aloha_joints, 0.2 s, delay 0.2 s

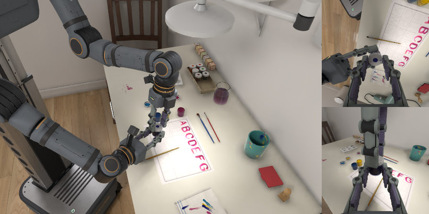R joints 31 -10 27 78 -67 63, 536 105 165, 15 96 -24, 99 -16 -3, 29. L joints 26 -9 74 1 -103 -22, 539 116 203, -5 -16 -99, 44 88 -17, 36. Torso joints 868. Camera 813 -366 838, -34 62 -71, 88 48 0
[0.455, -0.155, 1.298, 0.026, -1.798, -0.386, 0.33, 0.535, -0.173, 0.476, 1.356, -1.167, 1.096, 0.27, 0.868]

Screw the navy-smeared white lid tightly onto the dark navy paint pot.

[0.456, -0.159, 1.296, 0.017, -1.796, -1.322, 0.19, 0.535, -0.172, 0.476, 1.354, -1.168, 1.100, 0.14, 0.868]
